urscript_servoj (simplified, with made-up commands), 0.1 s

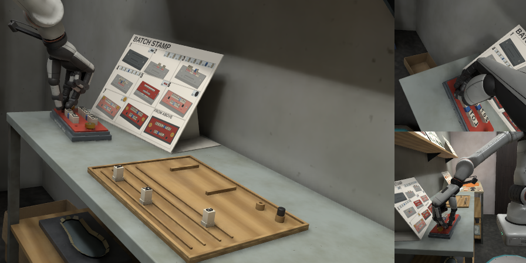R joints -27 -6 128 -3 30 -14, 479 241 57, -7 -4 -100, 86 50 -8, 4, tips 21 54 176, 34 79 178, 9 79 177, -14 61 80, -31 60 72. Torso joints 365. Base. Camera 16 -1037 388, 58 76 -27, 81 -57 12
servoj([-0.4633, -0.1078, 2.2357, -0.0549, 0.5150, -0.2473])
rq_move(248)
set_thumb([0.021, 0.054, 0.176])
set_index([0.034, 0.079, 0.178])
set_middle([0.009, 0.079, 0.177])
set_ring([-0.014, 0.061, 0.080])
set_little([-0.031, 0.060, 0.072])
set_torso([0.365])
set_base([0.000, 0.000, 0.0000])

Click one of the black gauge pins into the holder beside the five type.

servoj([-0.4642, -0.1138, 2.2461, -0.0516, 0.5083, -0.2467])
rq_move(255)
set_thumb([0.023, 0.062, 0.174])
set_index([0.033, 0.074, 0.176])
set_middle([0.009, 0.076, 0.175])
set_ring([-0.014, 0.061, 0.079])
set_little([-0.030, 0.059, 0.073])
set_base([0.000, 0.000, -0.0003])
